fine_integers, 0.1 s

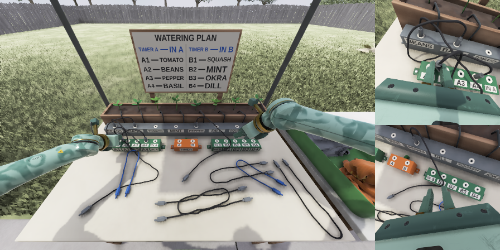R 533 -226 171, 43 26 -86, 55 -83 2, 22. L 587 359 88, 76 2 -65, 1 -100 -1, 15. Base. Head 0 43. Camera 158 0 574, 73 0 -68, 0 -100 0
53271,-22595,17127,-27844,-8484,-7572,2175,58725,35910,8840,-28404,-135,-13121,1458,0,0,0,-15,7496

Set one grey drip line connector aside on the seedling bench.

52365,-16249,16050,-27259,-9447,-7447,2175,58704,36147,8780,-28400,-143,-13117,0,-8,-4,-3,-20,7497
